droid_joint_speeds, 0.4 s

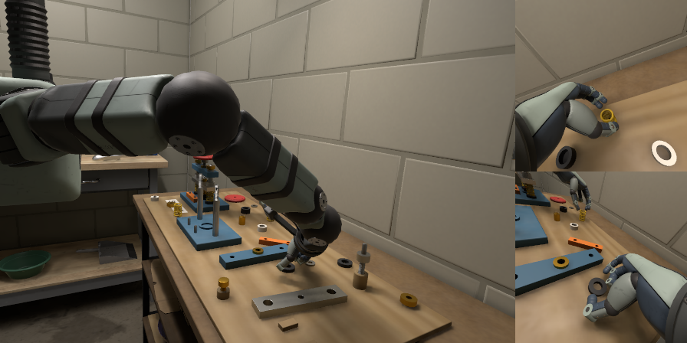R joints 109 55 36 85 5 -34 -58, 521 -257 27, -26 46 -85, 87 49 0, 30, tips 13 10 91, 13 69 91, 5 37 63, -9 34 56. L joints 103 16 58 80 33 17 -1, 646 27 63, 11 -45 -88, -97 -26 1, 37, tips 13 -14 104, 20 -64 105, 5 -65 105, -9 -34 55. Torso joints 737. Base. Camera 146 -787 353, 47 86 -19, 88 -47 6

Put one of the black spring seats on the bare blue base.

[-0.06, -0.02, 0.01, -0.04, -0.04, 0.00, 0.00, 0.63, 0.000, 0.000, 0.000, 0.000, 0.000, 0.000, 0.000, 0.000, 0.000, 0.000, 0.000, 0.000, 0.00, 0.00, 0.00, 0.00, 0.00, 0.00, 0.00, 0.53, 0.000, 0.000, 0.000, 0.000, 0.000, 0.000, 0.000, 0.000, 0.000, 0.000, 0.000, 0.000, 0.000, 0.000, 0.000, 0.000]
